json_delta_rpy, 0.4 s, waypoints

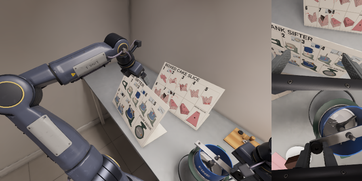R 341 -170 229, 0 0 -100, 54 84 0, 24. L 460 328 358, 49 -8 -87, -17 -98 0, 110. Base. Head 35 42. Camera 40 48 723, 61 43 -67, 57 -82 0

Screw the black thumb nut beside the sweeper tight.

{"right": {"position": {"x": -0.2, "y": 0.3, "z": -0.6}, "rotation": {"roll": -0.1, "pitch": 0.1, "yaw": -49.0}, "grip": 0.00}, "left": {"position": {"x": 0.1, "y": 0.3, "z": 0.1}}, "base": {"forward": 0.1, "left": 0.1, "turn_left": 0.0}}
